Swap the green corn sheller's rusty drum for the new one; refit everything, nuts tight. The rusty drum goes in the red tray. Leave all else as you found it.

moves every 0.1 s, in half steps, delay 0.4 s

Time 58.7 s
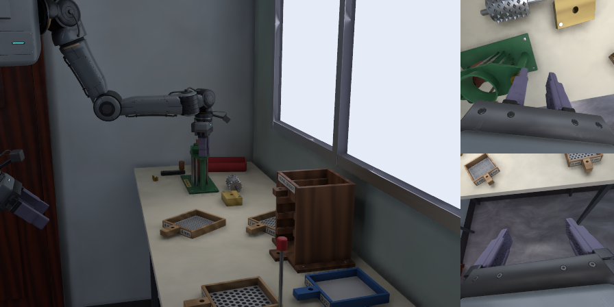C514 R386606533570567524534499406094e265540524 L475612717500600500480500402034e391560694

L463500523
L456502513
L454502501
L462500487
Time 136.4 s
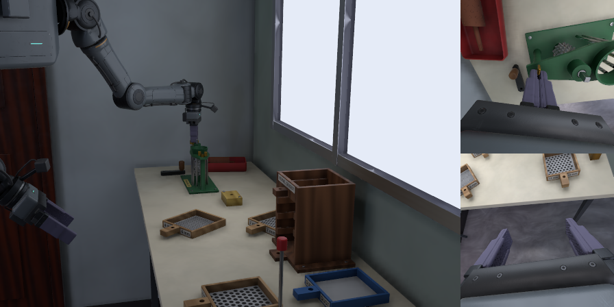C514 R408606511570567525534499406094e287541502 L460611773500600500474500404004e407553700

L500502500500500500530
hold
hold
hold
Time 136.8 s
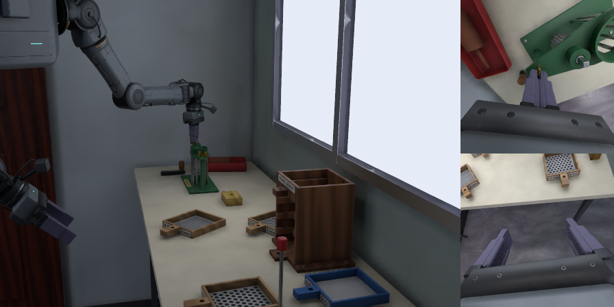C514 R408606511570567525534499406094e287541502 L460612773500600500456500410004e407553700

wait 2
L500498500
hold
L494500508
L481500523
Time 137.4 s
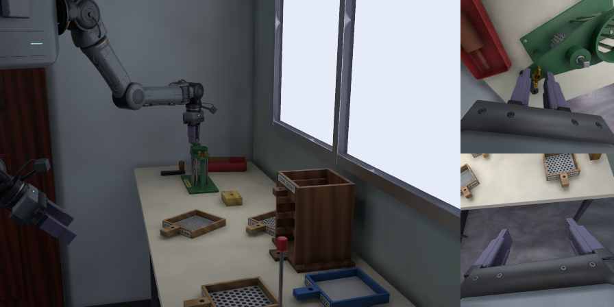C514 R408606511570567525534499406094e287541502 L460612773500600500456500410034e407553700

L477498535
L486498537
L502498531
L517500525
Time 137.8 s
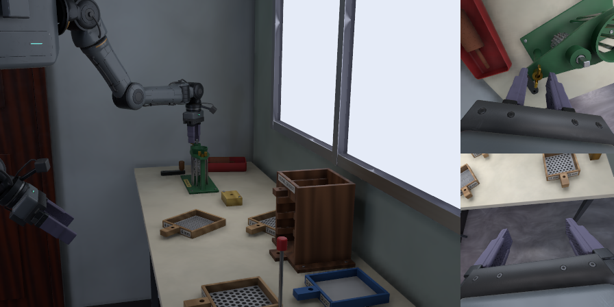C514 R408606511570567524534499406094e287541502 L459612774500600500456500410034e406552701

L530498517
L541498505e519474519
L543498489
L541500478
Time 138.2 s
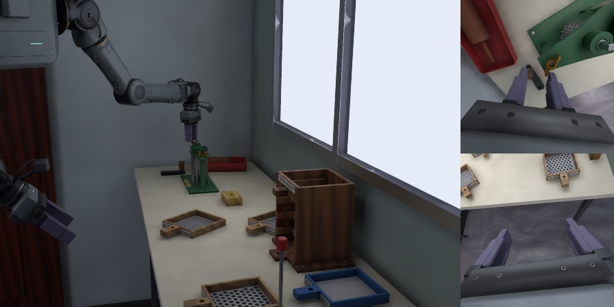C514 R408606511570567525534499406094e287541502 L457612781500600499456499410034e408548707

L531502468
L515502466
L496502468
L482502474
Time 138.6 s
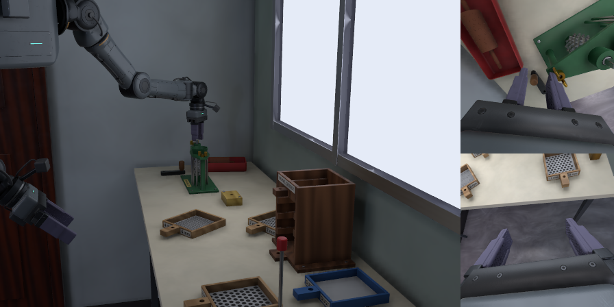C514 R408606512570567525534499406094e287540502 L465611781500600500456500410034e412544709

L470502483
L458502496
L456502510
L459502522
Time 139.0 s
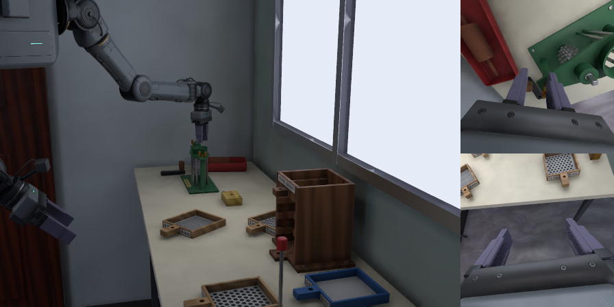C514 R408606512570567525534499406094e287540502 L467611775500600500456500410034e411549703

L472500532
L487498535
L502498531
L517500525
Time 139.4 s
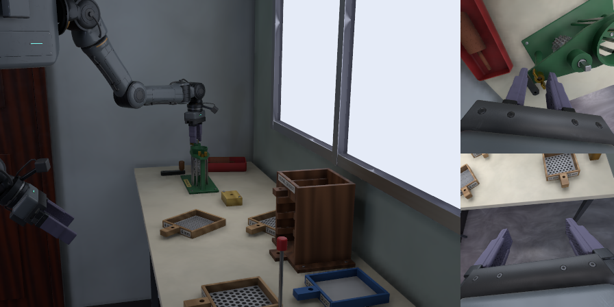C514 R408606511570567524534499406094e287540502 L459612775500600500456500410034e406552702

L530498517
L541498505
L544498490
L541500478
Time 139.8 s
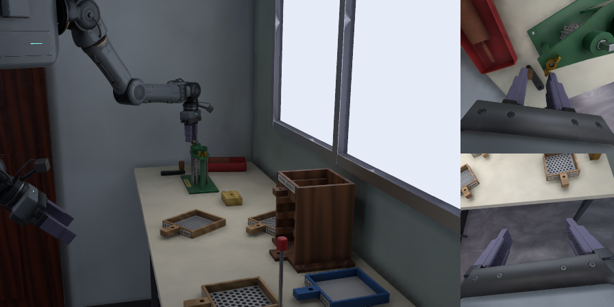C514 R408606511570567525534499406094e287540502 L457612781500600499456499410034e408548707

L530500470
L513502465
L498502466
L483502473
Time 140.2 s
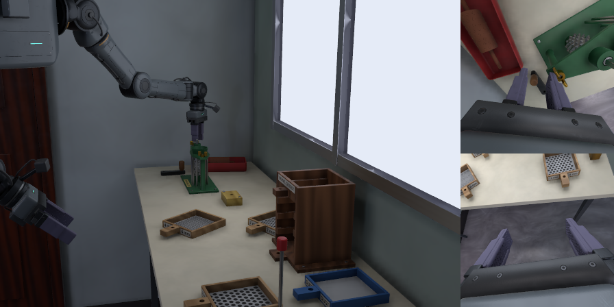C514 R408606512570567525534499406094e287540502 L465612781500600500456500410034e413544709

L470502483
L460504498
L456502513
L458502524
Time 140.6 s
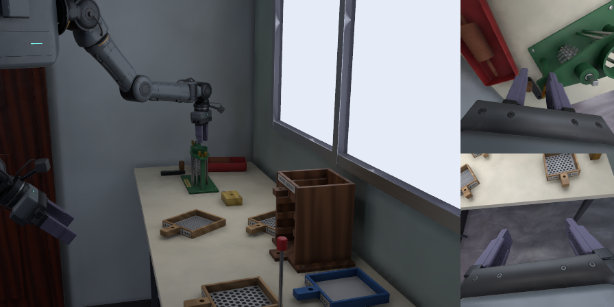C514 R408606512570567525534499406094e287540502 L467612775500600500456500410034e411549703

L470500530
L486498532
L502498531
L518500526
